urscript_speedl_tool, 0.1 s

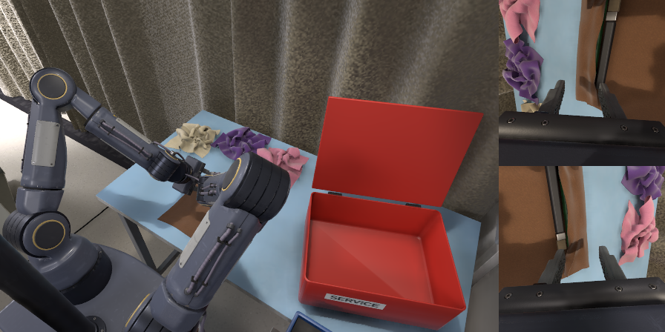R -44 802 639, 24 80 55, 43 -59 68, 50. L -150 803 707, 39 81 45, -43 59 -68, 50. Base. Camera 868, 0 72 70, 100 0 0

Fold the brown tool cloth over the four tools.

speedl(in_tool([0.004, 0.001, 0.004, 0.06, 0.02, 0.02]), a=5) # right
rq_move(132) # right
speedl(in_tool([0.000, -0.001, 0.000, -0.05, 0.02, -0.02]), a=5) # left
rq_move(127) # left
set_base([0.000, 0.000, 0.00])
